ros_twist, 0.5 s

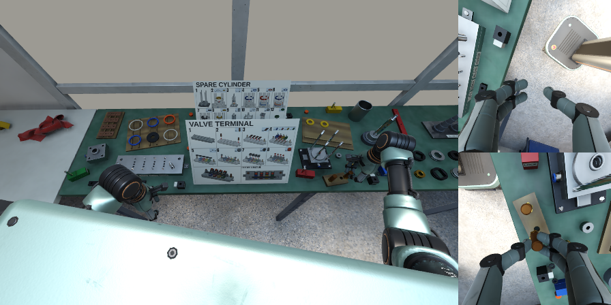R 512 -435 80, 2 0 -100, 100 0 2, 7, tips 0 -12 144, 12 12 146, -12 12 146. L 240 301 129, 1 1 -100, -85 -53 -2, 24, tips 0 23 145, 12 -19 146, -12 -19 146. Base. Camera 119 13 788, 50 8 -86, 17 -99 0

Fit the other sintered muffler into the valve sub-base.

right_twist: {linear: {x: 0.001, y: 0.000, z: 0.000}, angular: {x: 0.00, y: 0.00, z: 0.00}}
right_gripper: {position: 0.000}
right_thumb: {thumb_x: 0.000, thumb_y: 0.000, thumb_z: 0.000}
right_index: {index_x: 0.000, index_y: 0.000, index_z: 0.000}
right_middle: {middle_x: 0.000, middle_y: 0.000, middle_z: 0.000}
left_twist: {linear: {x: 0.000, y: 0.000, z: 0.000}, angular: {x: 0.00, y: 0.00, z: 0.00}}
left_gripper: {position: 0.028}
left_thumb: {thumb_x: 0.000, thumb_y: 0.007, thumb_z: 0.002}
left_index: {index_x: 0.000, index_y: -0.008, index_z: 0.003}
left_middle: {middle_x: 0.000, middle_y: -0.008, middle_z: 0.003}
cmd_vel: {linear: {x: -0.005, y: -0.050}, angular: {z: -0.335}}
